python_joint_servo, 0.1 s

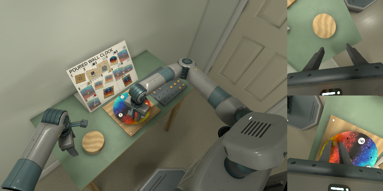R joints 79 26 -84 113 -99 95 -16, 520 -65 46, 0 0 -100, 98 22 0, 25. L joints 106 49 -102 106 -80 87 -60, 586 286 154, 0 0 -100, -90 44 0, 80. Torso joints 650. Base. Camera 198 318 980, 35 -47 -81, -73 -68 8
right.servo_j([1.378, 0.456, -1.459, 1.978, -1.719, 1.662, -0.288])
right.gripper.move(0.025)
left.servo_j([1.845, 0.863, -1.787, 1.854, -1.405, 1.513, -1.055])
left.gripper.move(0.080)
torso.move(0.650)
base.move(0.000, 0.000, 0.000)

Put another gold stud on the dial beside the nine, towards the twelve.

right.servo_j([1.412, 0.493, -1.431, 2.002, -1.671, 1.687, -0.300])
left.servo_j([1.846, 0.863, -1.787, 1.855, -1.405, 1.513, -1.055])
